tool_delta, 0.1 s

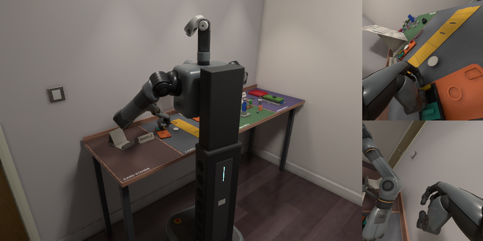R -119 509 1662, -35 94 2, -94 -35 -6, 5, tips 17 31 108, 25 61 109, 6 44 75, -13 40 66. L -133 779 1593, -8 100 4, -81 -4 -59, 0, tips 16 -33 106, 25 -53 106, 6 -44 65, -13 -41 58. Base. Camera 793, -1 41 91, 100 1 0

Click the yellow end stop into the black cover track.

R498500501500500500500t500500500i500499500m500500500r500500500 L502502515499501500501t502494500i500502501m500500500r500500500 B500500500
